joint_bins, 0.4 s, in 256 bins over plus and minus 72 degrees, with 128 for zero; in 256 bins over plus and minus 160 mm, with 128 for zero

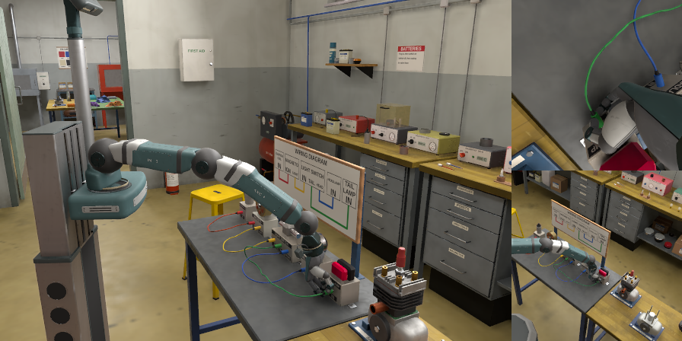R joints 15 85 40 38 -141, 764 -217 808, 56 -54 -63, -28 59 -75, 2, tips 19 35 106, 18 57 107, 7 46 62. Torso joints 728. Base. Camera 480 -1338 1521, 5 96 -27, 100 -5 0

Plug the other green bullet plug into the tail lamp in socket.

128 130 125 129 128 0 128 134 124 129 123 124 128 127 129 128 128 128 128
